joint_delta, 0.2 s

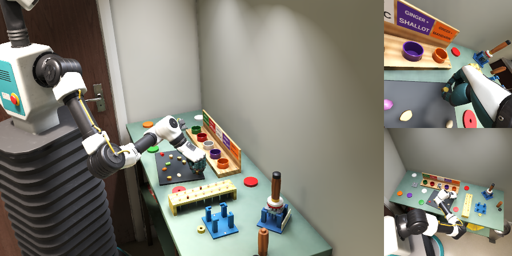R joints -19 40 108 0 -83 90, 306 -500 26, 0 0 -100, 26 -96 0, 1, tips 16 36 124, 16 60 125, 6 44 73, -10 40 64, -21 39 58. Torso joints 443. Base. Camera -712 -1261 873, 71 54 -46, 58 -81 -6

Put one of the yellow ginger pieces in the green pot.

R500499499499501499499t500510497i501491498m500500497r500500497l501500498 B500500500
